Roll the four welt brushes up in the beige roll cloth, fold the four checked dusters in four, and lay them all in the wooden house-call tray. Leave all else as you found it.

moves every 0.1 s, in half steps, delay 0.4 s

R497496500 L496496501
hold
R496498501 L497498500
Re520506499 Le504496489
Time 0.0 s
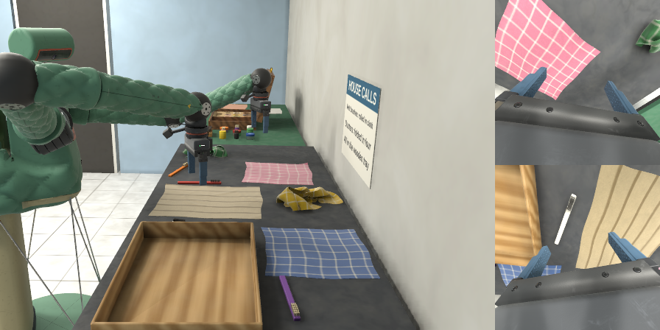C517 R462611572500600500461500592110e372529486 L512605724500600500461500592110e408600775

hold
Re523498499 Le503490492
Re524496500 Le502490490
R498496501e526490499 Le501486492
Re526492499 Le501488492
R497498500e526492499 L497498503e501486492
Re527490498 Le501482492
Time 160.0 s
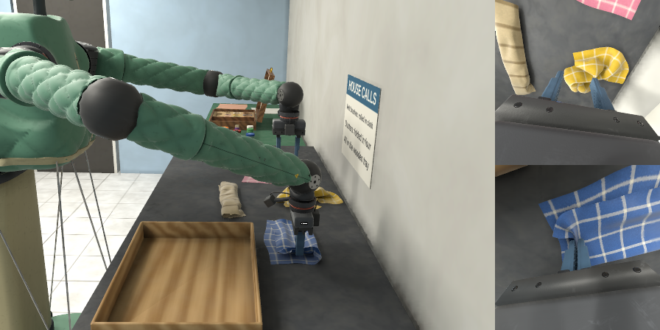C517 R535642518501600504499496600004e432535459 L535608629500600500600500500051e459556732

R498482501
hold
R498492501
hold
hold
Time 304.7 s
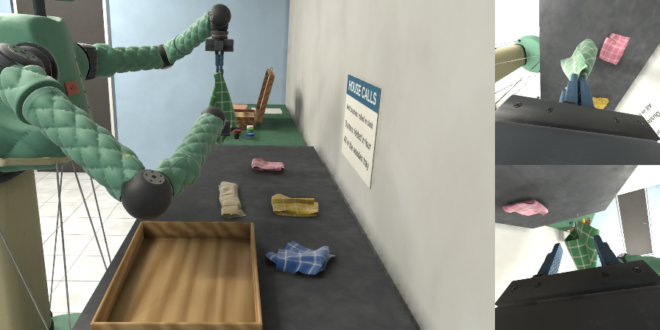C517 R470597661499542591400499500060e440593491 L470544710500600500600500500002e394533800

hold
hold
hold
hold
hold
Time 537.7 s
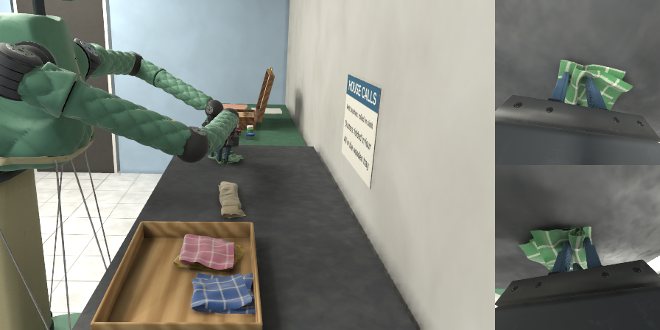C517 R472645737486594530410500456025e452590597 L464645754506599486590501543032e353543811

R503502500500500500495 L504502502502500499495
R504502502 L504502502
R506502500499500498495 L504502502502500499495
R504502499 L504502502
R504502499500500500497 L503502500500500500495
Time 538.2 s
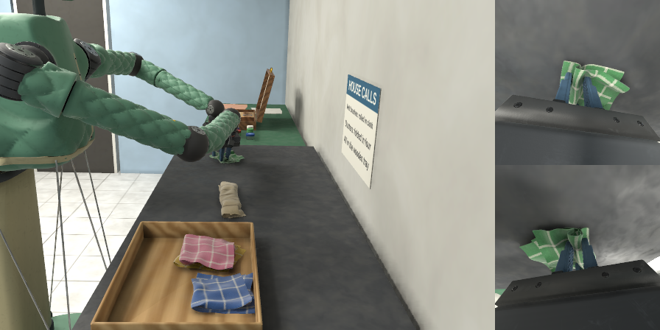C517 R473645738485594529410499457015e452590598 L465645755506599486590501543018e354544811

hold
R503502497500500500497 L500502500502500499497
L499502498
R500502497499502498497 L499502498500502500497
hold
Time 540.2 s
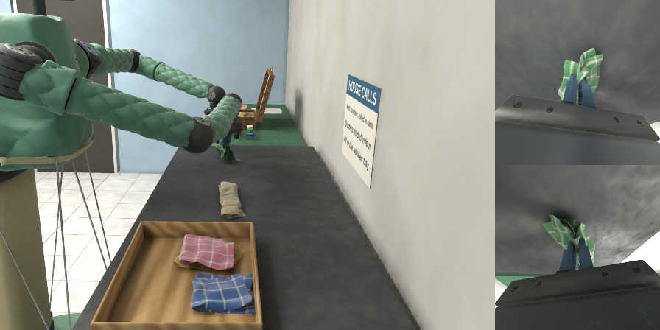C517 R475626735487595530409501458008e457581594 L467626753507599486591499542006e352539811

R504460441499506496500 L508460442500506494500
R506468439499506496500 L510468441500506494500
R506474434499506496500 L510474435500506494500
R508478430499504496500 L513478430499506496500
R512480423500504494500 L515478426499506496500e555530487
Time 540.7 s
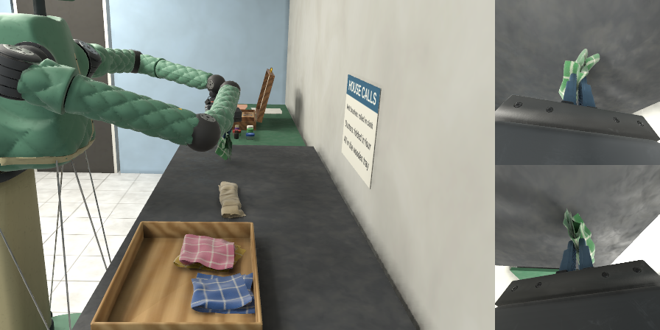C517 R477613722493595531407505464008e463576580 L469613740510598486593495537006e356541811

R516480417500506494500 L517478419500506494500e562532483
R516482412500506494500 L517480413500504494500e571532478
R516482409498504494500 L519482409500504494500e574540475
R518482405498504494500 L521482405499506493500
R520482401499506493500 L521484402499506493500
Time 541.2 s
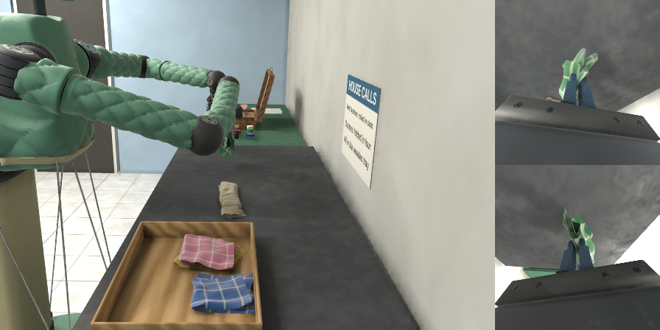C517 R480607703499595531406509468008e465575561 L474608721514598485594491532006e367547808

R520486395500506494500 L521484397499506493500
R519486394500506494500e491490410 L522484394499506493500
R519488394498504494500 L520486395499506493500
R517488392499504493500 L519488394499504493500e589534447
R514490395499504493500 L517490395499504493500
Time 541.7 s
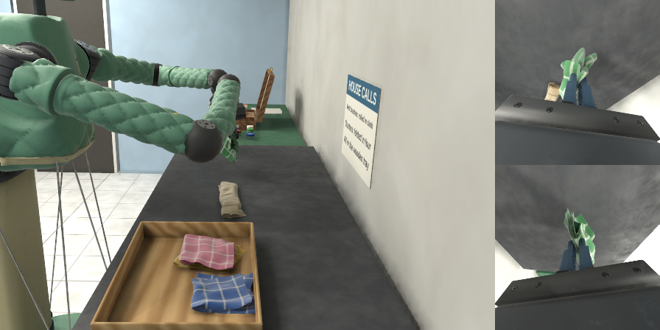C517 R485604678506595531405515473008e465573538 L480604697519597484595486527006e387557800

R513490393499506493500 L516490393501506492500
R510492396498506494500 L514492398501506492500
R508494400498506494500 L511492400499504493500
R507496401499504493500 L510494401499504493500
R504498401499504493500 L507496401499504493500
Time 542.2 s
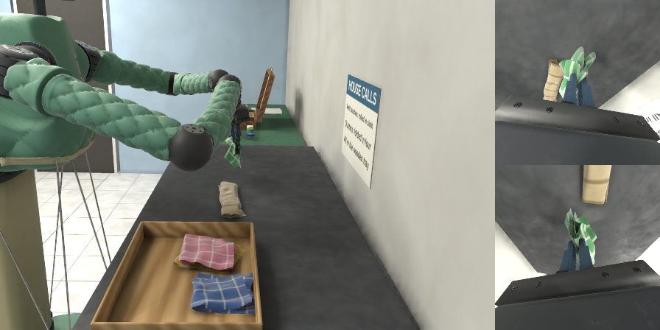C517 R490601650513595530405520477008e459571512 L485602669524596482595480523006e409566786

R503498400499504493500 L507496401499506493500
R503496400499506493500 L506496400501506492500
R501498401499506493500e452490420 L504498401501504492500e563518424
R501500401499504493500e447488421 L504498401499504490500
R503500400498504491500e443490422 L506496400498506491500
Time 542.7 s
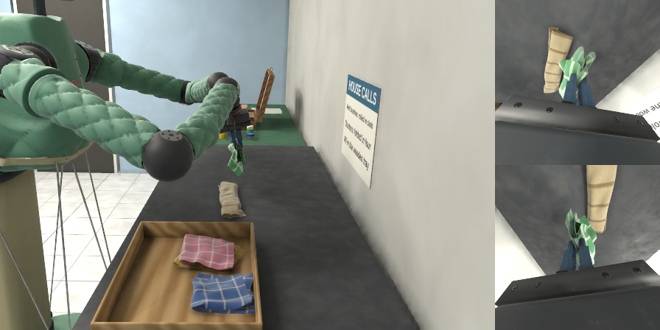C517 R492601624520594528405526481008e449569489 L488601643529594481595475519006e428574768

R503498397498506491500e439490423 L504498398498506491500
R501498401499506493500e437490428 L504500401498504491500
R503500400499504493500e433488429 L504500398499504490500
R501500401498504491500 L504498401499504490500
R501500401499506490500 L504498401498504491500
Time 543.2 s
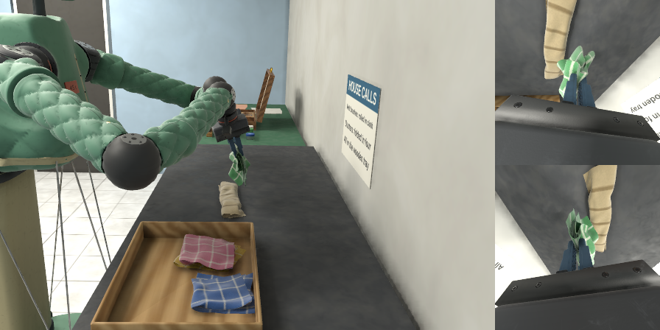C517 R493601598528592526407532485007e434566467 L490601617535591479594468515006e443578748

R501500404499506490500 L504498404498506491500
R503500402498504491500 L503498402498506491500
R501500404498504491500 L504500404499504490500
R501500404498504491500 L504500404499504490500
R502500405498504491500 L502498405498504491500
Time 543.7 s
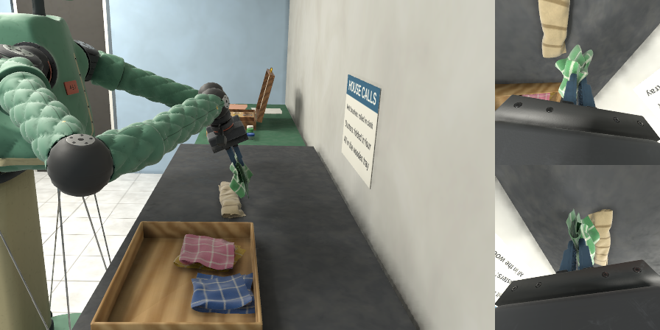C517 R494602571536590525409540489007e414562448 L492602590540588477591461512006e454581725

R502500405498504491500e428476457 L500500405498504491500
R500500405498506491500e429472461 L501500406498504491500e519498412
R501500406498506491500 L501500406498504491500
R501500409498504491500 L501498409498504491500
R502500411499504493500 L500500412498504491500
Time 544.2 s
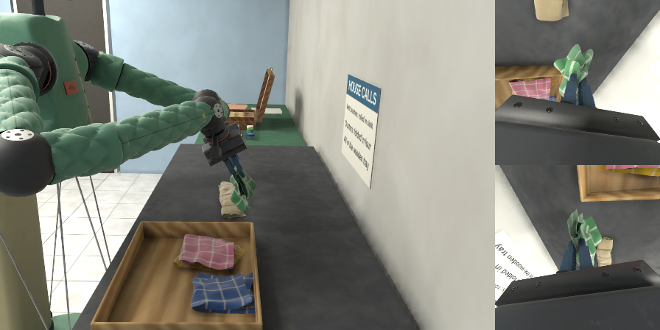C517 R495603546543587522412546491007e394556435 L493603565546585475589455509006e461582702

R501500409499504493500 L500500412498504491500
R499502411498504491500 L500500412498504491500
R499502411498504491500 L499500411498504491500
R500504405499504490500 L498502406496504490500e498494409
R498506403499504490500 L498504403496506490500
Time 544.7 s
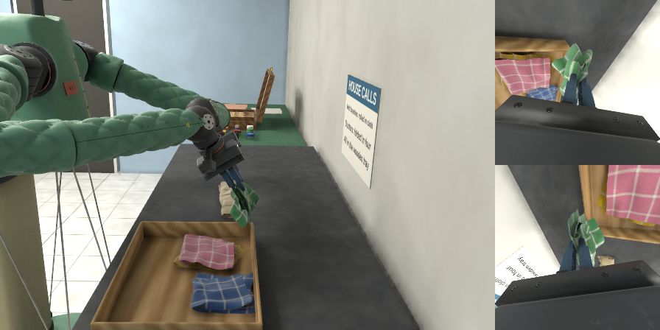C517 R496604521550584520415552494007e375549426 L494604540551581472585448506006e464581680

R497506399498504491500 L498506401498506489500
R498506401498504491500 L500506402498504491500
R497508402496504490500 L498508403498504491500
R497508405496504490500 L497508408498504491500e480492406
R496508413498504491500 L496508413498504491500
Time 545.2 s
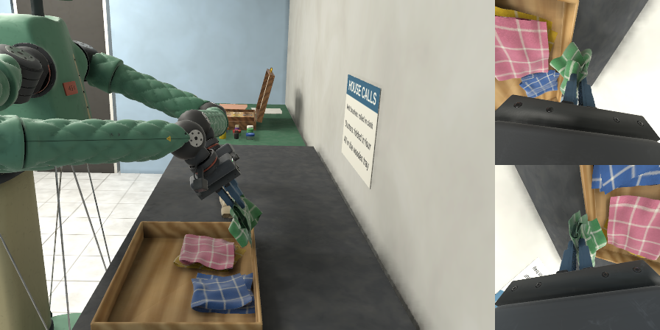C517 R496606496557580517419558496007e358541422 L495606515556576469581442504006e463580657

R498506422499504493500 L500504423498504491500
R496506432498504494500 L499506435496502493500
R497504442498504494500 L498504443498502494500
R497502457 L497504457499502496500
R498500467499502496500 L498500470
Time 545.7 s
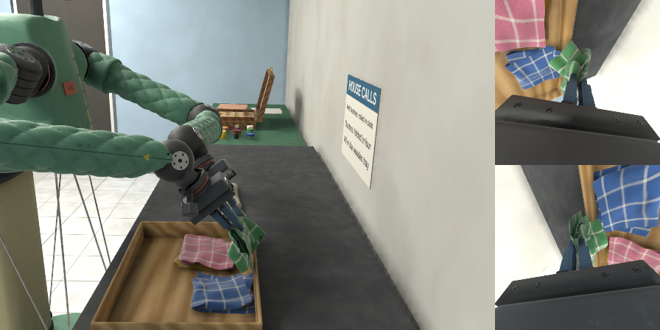C517 R496609472563576514423564497007e346535420 L495609490561572466577436502006e458578636

R498498486 L498498489
hold
L498496504499500498500
hold
hold
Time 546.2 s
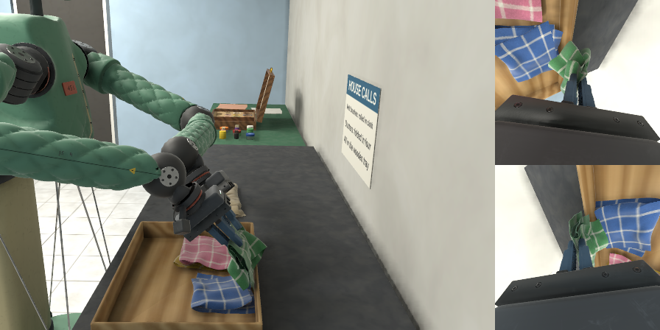C517 R495610461566574512426567498007e342532420 L495610479563570465575434502006e454577626

L496496501
hold
R498498504 L495496504
L495496507
hold
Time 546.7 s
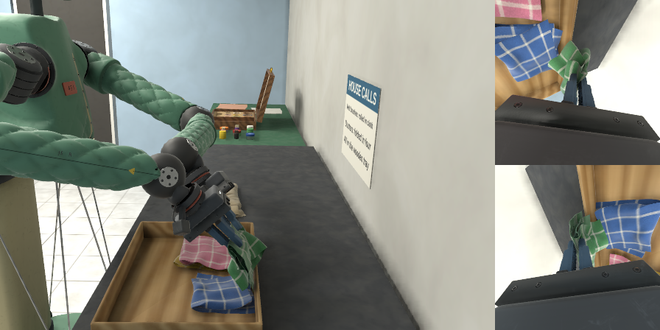C517 R495610461566574512426567498007e342532420 L495610479563569465575433502006e454578626

R498496504
hold
hold
hold
hold
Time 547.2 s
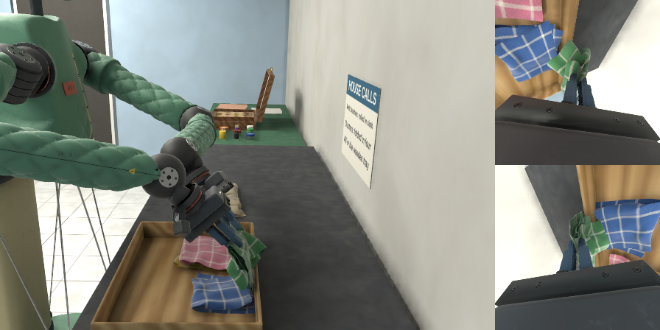C517 R495610461566574512426567498007e342533420 L494610480563569465575433502006e454578626

hold
hold
hold
R508506503499500493500 L508506503501500492500
R520516501500500484500 L518516503500502484500
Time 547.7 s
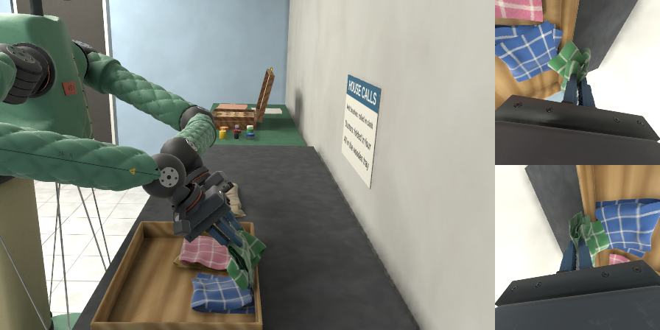C517 R495610461566574512426567498007e342533420 L494610480563569465575433502006e454578626

R523528502500500479500 L523528502500502479500e492504488
R518534500500502476500 L518534503499500477500e491508487
R507540502500502479500 L507540502500500479500
R495542504500500484500 L495542504501500486500
R481536503500500494500 L481536503500500494500
R469532503500500506500 L469530503500500503500
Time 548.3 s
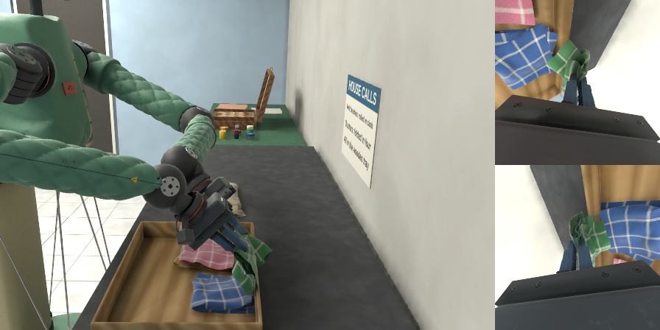C517 R499615461574566512434575498007e345535420 L498615480570562465567425501006e454578626

R460522503499500511500 L457522503499500511500
R453520504499500517500 L453520504500500518500
R453518501499500520500 L454516502500500521500
R457516503498500523500 L457514503498500523500e488514486
R459514501500500524500 L457512503500500524500
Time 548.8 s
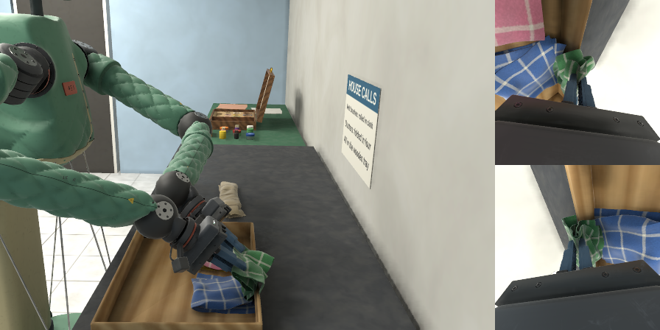C517 R496625461578562513438578498007e344535420 L495625480574557465562421501006e452584626

R460510503500500527500 L459510501500500527500
R460510503498500528500 L459508501500500527500
R459508504498500528500 L457508503500500527500
R456506504499500530500 L457504503498500528500
R457502503499500530500 L460504503498500528500
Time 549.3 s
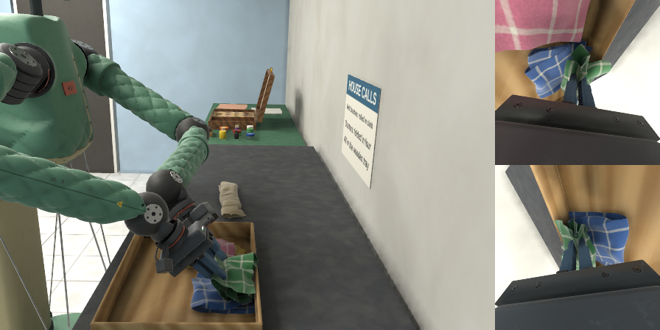C517 R485630461565575512424565498007e341533420 L484630480561571465576435502006e450589627

R460502503499500530500 L460502503499500530500
R462502502499500530500 L460502503499500530500
R464504502499500530500 L462502502499500530500
R464504502498500531500 L464506502499500530500
R467508502499500533500 L467506502498500531500
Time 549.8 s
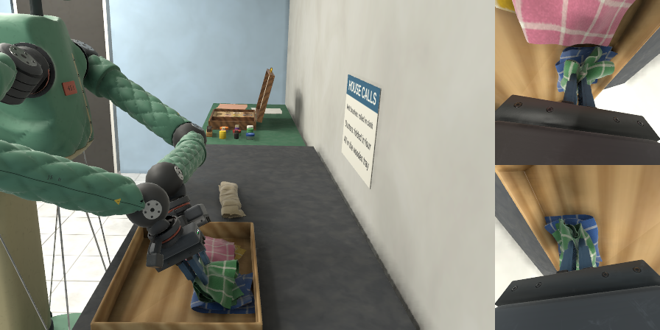C517 R475633461543589512410544497007e340532420 L474633480541584464590456503006e447594627

R470510502498502534500 L469508503499500533500e483516483
R473512502498500531500 L473512502499500530500e483512483
R479508503498500525500 L480508501500502524500
R487504503499500514500 L487504503499500514500
hold
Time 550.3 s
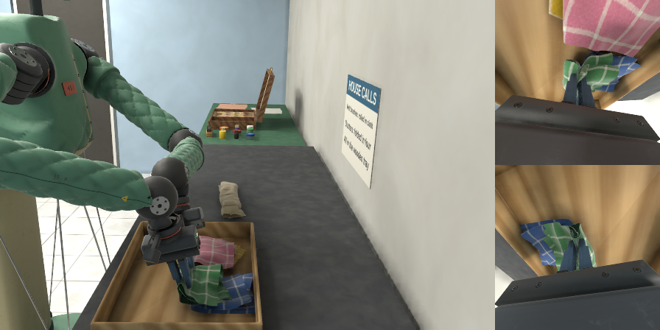C517 R466635461518598511402518497007e344535420 L465635480517591463598483503005e443600626

R496496501 L497494503
hold
hold
hold
hold
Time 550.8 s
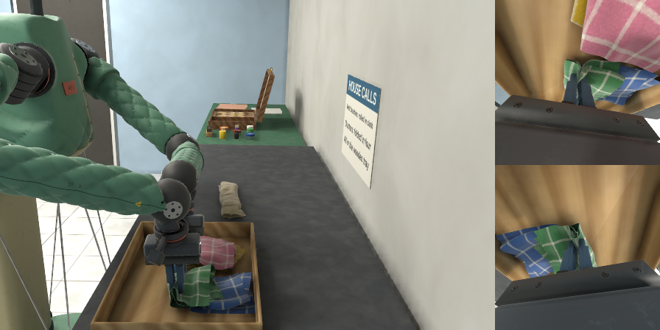C517 R463637461503599511400504497007e347537420 L462637480504593463600497503005e442602625

R498496501 L500498503
hold
hold
hold
hold
R498502501501500507500 L500500503500500506500
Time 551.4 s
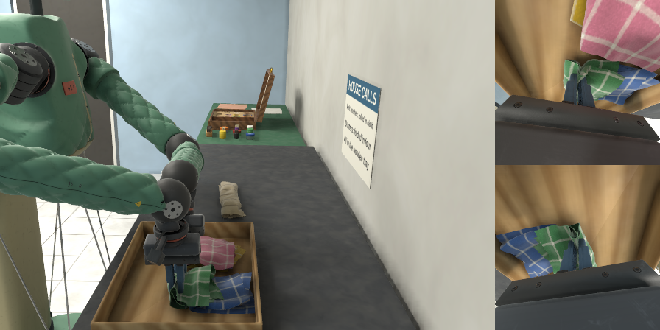C517 R463637461503599510400504497007e347537420 L462637480504593463600497503005e442602625

R501508502501500513500 L501506502499500511500
R505512503499500514500 L504512502499500511500
R505514503498500510500 L504514502501500510500
R504512502 L504514505
R504512502499500498500 L504512505499500498500
R504510502499500496500e514506501 L505510503499500496500
R504508502500500494500 L504506502500500494500
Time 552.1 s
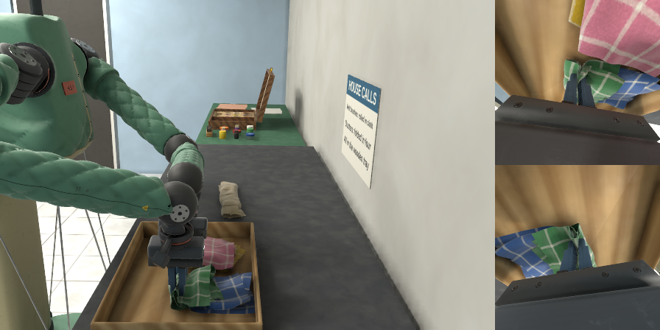C517 R464640461496599511400496497007e352541421 L463640480498593463600504503005e440603624

hold
hold
hold
hold
R497502500500500500505 L497506503500500500514
